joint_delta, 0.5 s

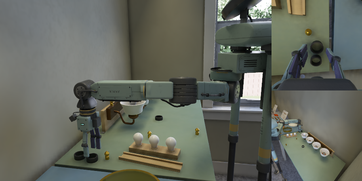R joints -50 101 95 68 77 89 3, 836 170 53, 0 0 -100, 36 93 0, 59. Torso joints 609. Base. Camera 645 953 454, 0 -98 -21, -100 1 -5

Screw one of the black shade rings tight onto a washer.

R499484510506511483497500 B500500500
